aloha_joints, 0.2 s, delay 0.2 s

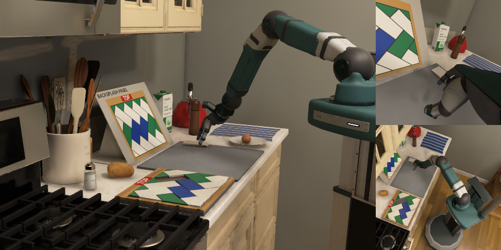R joints 84 65 85 -13 39, 164 -674 64, 40 -17 -90, -41 -91 -1, 40, tips 15 9 124, 15 85 125, 6 44 74. Torso joints 852. Base. Camera 1226 1063 540, -49 -85 -20, -87 49 3
[1.467, 1.126, 1.488, -0.229, 0.685, 0.42, 0.015, 0.009, 0.124, 0.015, 0.085, 0.125, 0.006, 0.044, 0.074, 0.852, 0.000, 0.000, 0.000]

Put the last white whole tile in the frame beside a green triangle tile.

[1.565, 1.330, 1.144, -0.192, 0.873, 0.42, 0.015, 0.009, 0.124, 0.015, 0.084, 0.125, 0.007, 0.043, 0.073, 0.852, 0.000, 0.000, 0.000]
